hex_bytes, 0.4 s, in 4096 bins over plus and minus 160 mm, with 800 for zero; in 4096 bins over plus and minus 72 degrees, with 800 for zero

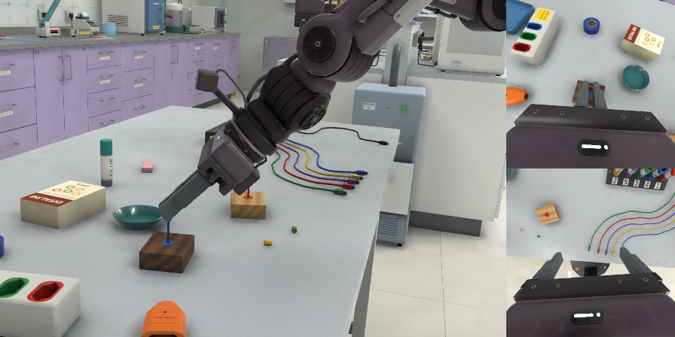R 98 91 1018, 0 100 0, 11 0 99, 110. L -92 241 678, -71 71 -2, -3 0 100, 7. Camera 313, 1 26 96, 100 -5 0

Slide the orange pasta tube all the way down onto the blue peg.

8008008008008008000007CE7FB825800800800EFE
